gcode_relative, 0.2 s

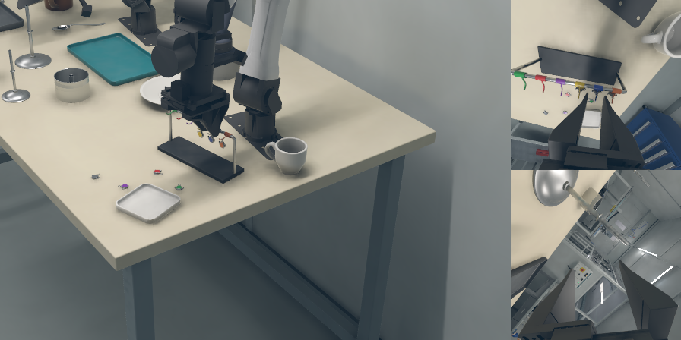R 351 -307 947, 96 24 -17, -9 79 60, 75. L 214 382 916, 8 2 -100, -31 95 -1, 26. Camera 837 1608 1696, -43 -73 -53, -87 49 3

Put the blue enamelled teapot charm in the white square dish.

T2 G91 G1 X0.6 Y0.4 Z-0.9 A0.1 B-0.1 C0.0 S25.9
